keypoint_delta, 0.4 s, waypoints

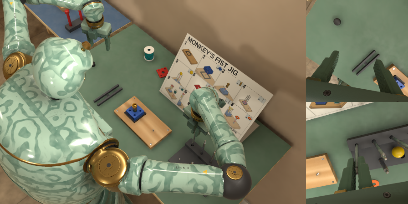R 165 1022 564, -1 100 -1, 67 0 -74, 7. L -220 959 945, 0 100 1, 95 0 -32, 66. Base. Camera 1158, 0 83 56, 100 -1 0

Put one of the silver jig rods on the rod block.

R470440524504501494495501504 L500500500
